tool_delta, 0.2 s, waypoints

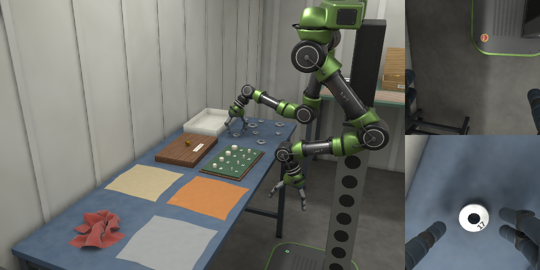R 184 790 2006, 0 100 0, 98 0 19, 62, tips 0 -40 145, 12 39 146, -12 39 146. L 361 886 1410, -15 98 14, 86 20 -46, 126, tips 0 75 145, 12 -74 147, -12 -74 147. Base. Camera 1690, 0 38 93, 100 1 0

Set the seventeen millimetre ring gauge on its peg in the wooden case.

R500498516498500500501t500500500i500500500m500500500 L500500500 B500500500
